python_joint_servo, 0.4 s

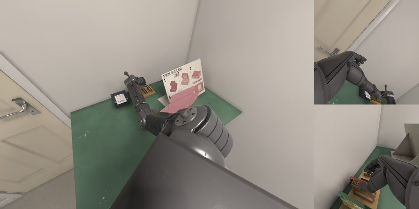R joints 40 13 32 63 -47 -60 97, 595 -597 138, 57 -28 -77, -39 -92 5, 32, tips 13 17 104, 17 62 105, 3 62 105, -10 62 102, -23 64 92. L joints 42 25 -18 95 93 -51 46, 586 61 417, -15 -99 -3, -99 16 -5, 81, tips 13 10 103, 18 -89 104, 3 -89 105, -11 -90 102, -24 -88 86. Torso joints 830. Base. Head -58 47. Camera 96 -68 650, 35 -58 -74, -85 -52 0
right.servo_j([0.690, 0.222, 0.556, 1.092, -0.826, -1.051, 1.690])
right.gripper.move(0.032)
right.move_thumb(0.013, 0.017, 0.104)
right.move_index(0.017, 0.062, 0.105)
right.move_middle(0.003, 0.062, 0.105)
right.move_ring(-0.010, 0.062, 0.102)
right.move_little(-0.023, 0.064, 0.092)
left.servo_j([0.736, 0.435, -0.316, 1.656, 1.624, -0.883, 0.803])
left.gripper.move(0.081)
left.move_thumb(0.013, 0.010, 0.103)
left.move_index(0.018, -0.089, 0.104)
left.move_middle(0.003, -0.089, 0.105)
left.move_ring(-0.011, -0.090, 0.102)
left.move_little(-0.024, -0.088, 0.086)
torso.move(0.830)
base.move(0.000, 0.000, 0.000)
head.move(-1.020, 0.827)

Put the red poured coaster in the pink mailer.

right.servo_j([0.706, 0.246, 0.548, 0.958, -0.861, -0.978, 1.783])
right.gripper.move(0.022)
right.move_thumb(0.013, 0.022, 0.104)
right.move_index(0.017, 0.056, 0.105)
right.move_middle(0.003, 0.057, 0.105)
right.move_ring(-0.010, 0.057, 0.102)
right.move_little(-0.023, 0.058, 0.092)
left.servo_j([0.737, 0.435, -0.316, 1.655, 1.624, -0.884, 0.802])
